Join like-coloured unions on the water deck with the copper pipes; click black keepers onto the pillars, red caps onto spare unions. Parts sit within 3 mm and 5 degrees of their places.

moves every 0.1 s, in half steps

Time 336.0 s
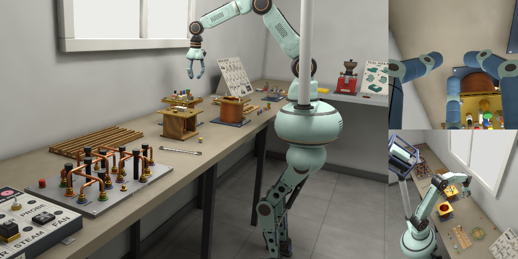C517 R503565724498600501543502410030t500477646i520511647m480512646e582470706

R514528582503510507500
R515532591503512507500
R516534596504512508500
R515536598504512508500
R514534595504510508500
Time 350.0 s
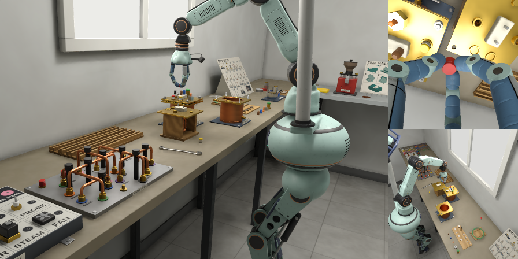C517 R487563636500600500442500419012t500481646i510505646m489505646e565464626

B493539500
B493538500
B493538500
B493537501
B493536501
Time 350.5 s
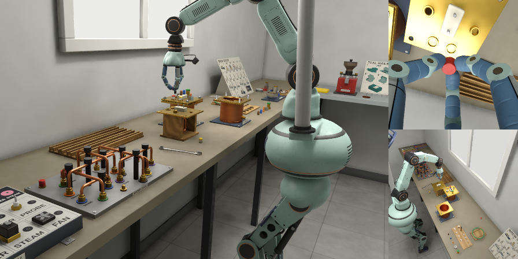C517 R480563615500600500442500419012t500481646i510505646m489505646e559464605

B493535500
B493534500
B494532500
B494531500
B494530500
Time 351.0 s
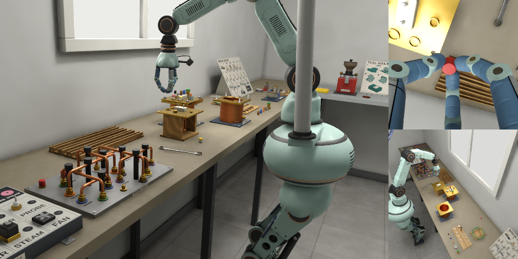C517 R475563598500600500442500419012t500481646i510505646m489505646e553464587

B495527500
Rt500507497i496496497m505497497 B495526500
B496524500
B496522500
B496519500
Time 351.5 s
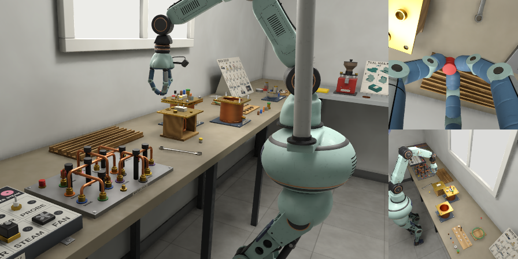C517 R471563585500600500442500419012t500481646i510505646m489506646e549464574

B497517501
B497515501
B497513500
B498511500
B499509500
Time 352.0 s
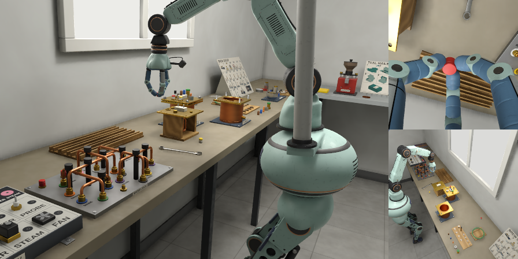C517 R469563577500600500442500418012t500481646i510505646m489506646e546464566

B499506500
B499503500
hold
hold
hold
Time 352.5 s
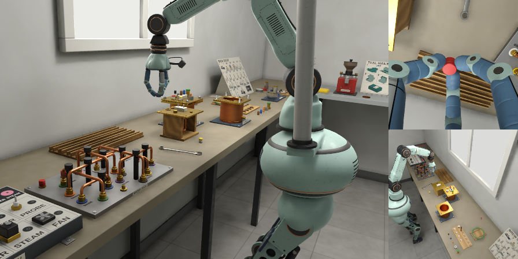C517 R468563576500600500442500418012t500481646i510505646m489506646e546464564

hold
hold
hold
R497506469500506500500
R493514437500512500500i494497497m505495497
R489520410500516500500
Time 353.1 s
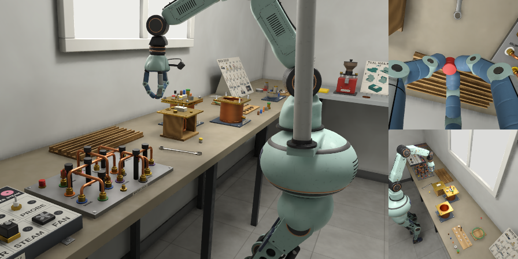C517 R468564570500600500439500421012t500481646i510505646m489506646e545464562

R488522397500518500500
R488524394500518500500
R487522396500518500500
R488524394499520502500
R488524394499520502500
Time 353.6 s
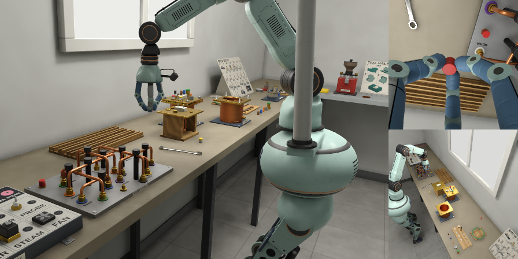C517 R464571541500600501425500433012t500481646i510505646m489506646e540467551

R490524396498518499500
R488522394498518499500
R488516394499520502500
R488510394499520502500
R488504394499518502500
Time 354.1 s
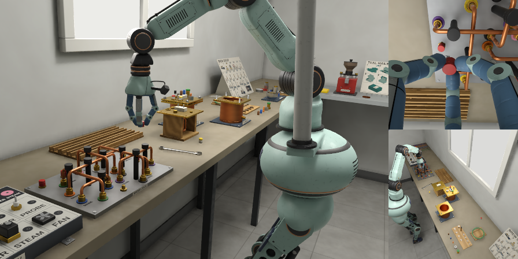C517 R461576512500600501415500448012t500481646i510505646m489506646e534474538

R488504394499518502500
R487520399499518502500
R489542403498518499500
R490560413498516499500
R491572421499514502500
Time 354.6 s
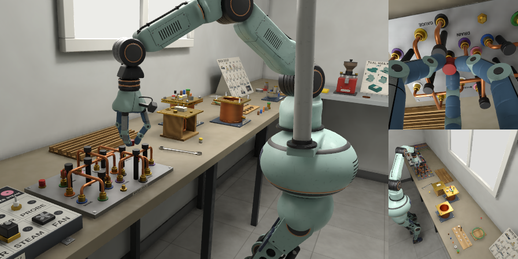C517 R458584485501600501407501463012t500481646i510505646m489506646e527487523

R492578431499512502500
R493580439499510502500
R496572461499506502500
R497556483499504502500
R498530496
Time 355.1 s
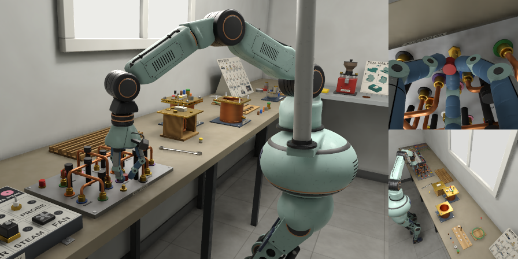C517 R456602471500600501404500471012t500481646i510505646m489506646e521503513

R500510500
hold
Ri495496497m505496497
hold
R497500498
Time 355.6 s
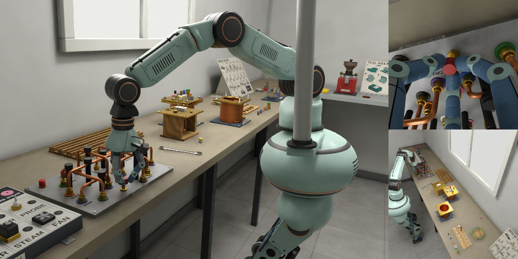C517 R456605471500600501404500471012t500481646i510505646m489506646e521503513

R493504495498500499500
R496510495
R498512499
R500512500
R500512500
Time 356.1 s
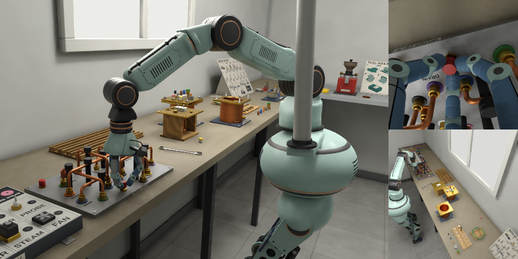C517 R455607470500600500404500471012t500481646i510505646m489506646e520506512

R500510500
hold
hold
Rt500505498i497497498m504497498
Rt500502499i499499499m501499499
Rt500499500i501501500m499500500
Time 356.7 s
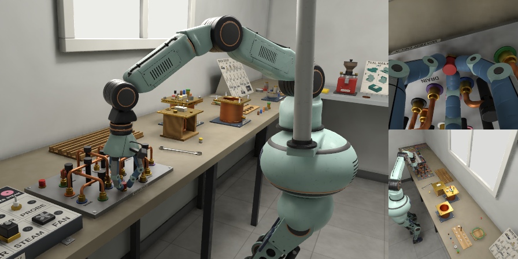C517 R455608470500600500404500471012t500481646i510505646m489506646e520506512

Rt500497500i502501500m498501500
hold
hold
R500498500t500501500i502501500m498501500
R502488501t500503500i504503500m496502500
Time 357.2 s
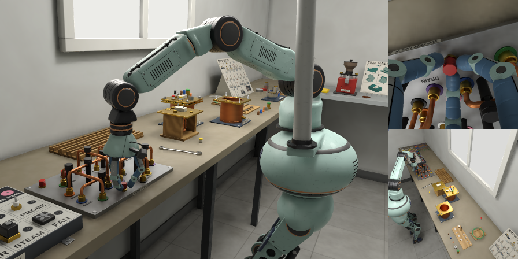C517 R455608470500600500404500471017t500479646i512506646m487507646e520506512

R503480502t500502500
R506476502t500501501i503503501
R504478501501500503500
R503488499i501501501
R500496500500500500500i501500500
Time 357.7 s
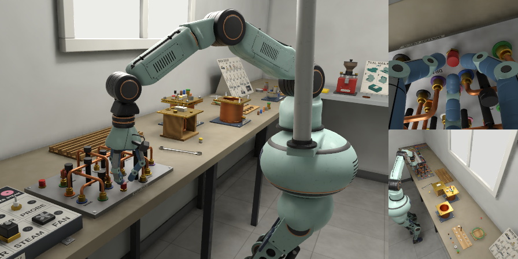C517 R456603471499600500404499471022t500481647i516510647m484509646e522502513

R500500500
hold
Rt500506500i496498500m503498501
hold
Rt500506500i496498500m504498500
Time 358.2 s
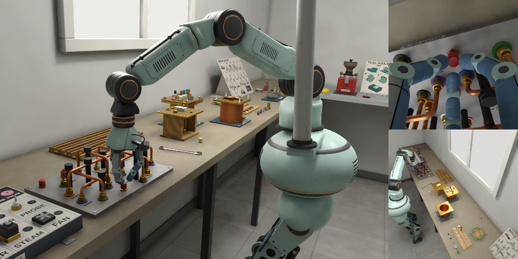C517 R456603471499600500404499471016t500485647i514508647m485508647e522502513

Rt500506500i496497500m505497500
Rt500506500i496497500m505497500
Rt500506500i496497500m505498500
Rt500506500i495498500m505497500
Ri495498500m505497500
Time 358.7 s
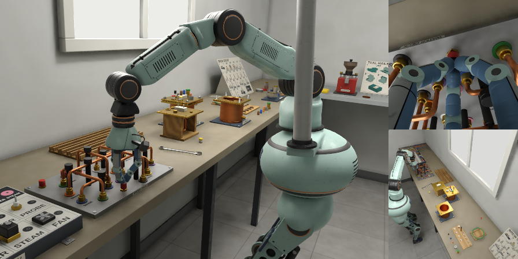C517 R456603471499600500404499471001t500494648i508505647m492505648e522502513

Rt500503499i495497499m505497499
R500506500t500505498i496497498m505497497
R500514500t500505497i495496497m506496496
R500520500t500506497i495497497m506496496
R500526500t500509496i491495495m509495495
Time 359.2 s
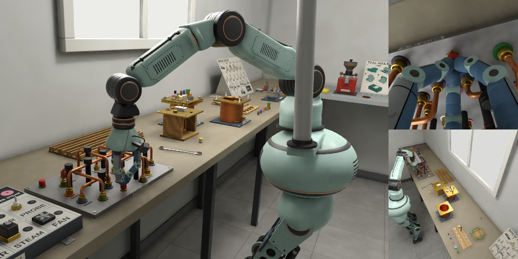C517 R456605471499600500404499471000t500494648i507505647m493504647e522503513

R500534500
R499542502
R499544502
R499542502
R499528502
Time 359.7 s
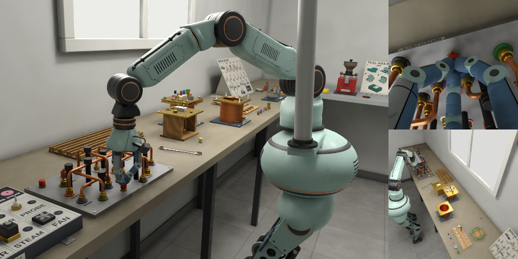C517 R457605471498600499404498471000t500494647i507505647m494505647e521503513

R497514501
R497500501
R497488501
R499486502
Rt500507496i491494495m509493495
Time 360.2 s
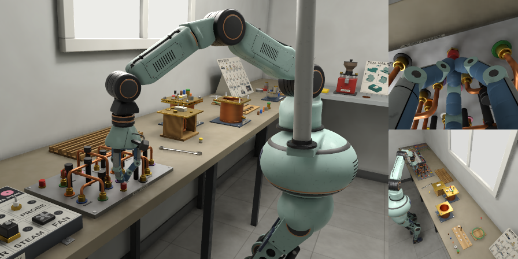C517 R456603471499600500404499471000t500495648i507505647m494505647e522502513

Rt500508495i490493494m510493494
Rt500509495i490493493m511492493
Rt500510494i488492492m513492492
R500492500t500509494i489493492m512492492
R500464500t500497498i500499497m500499497
R501434498t500482500i517509500m483509500
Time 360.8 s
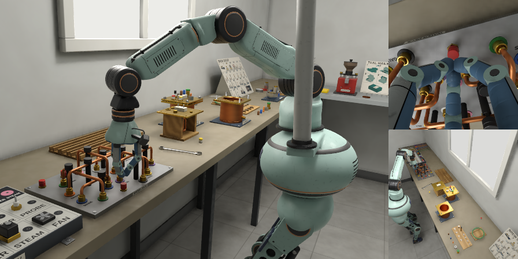C517 R456599471499600500404499471000t500494647i507504646m494504647e523500514

R503416499t500472500i526515500m474515500
R504408501i524514501m476514501
R507398500t500483500
R510394500501500498500
R512392501
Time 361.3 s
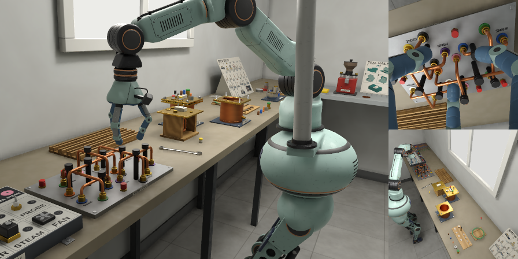C517 R458570471499600500404499471059t500463647i532519646m468519647e529489517

R510398502
R509420501
R506446499
R503472499
hold
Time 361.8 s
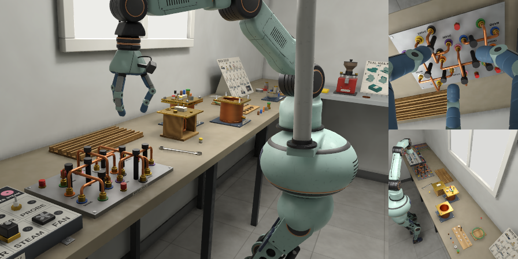C517 R460554471499600500404499471060t500462647i533519646m467519647e533483518

hold
hold
hold
hold
hold
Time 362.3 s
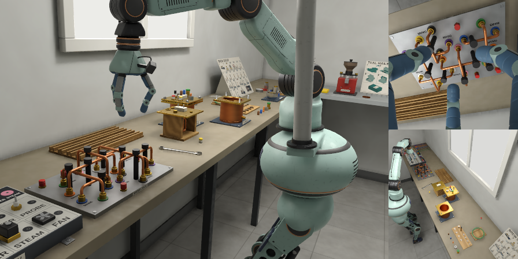C517 R460554471500600500404500471060t500462647i533519646m467519647e533483518

hold
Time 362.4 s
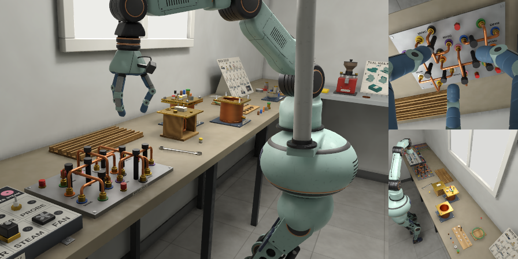C517 R460554471500600500404500471060t500462647i533519646m467519647e533483518

hold
hold
hold
hold
hold
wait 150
done
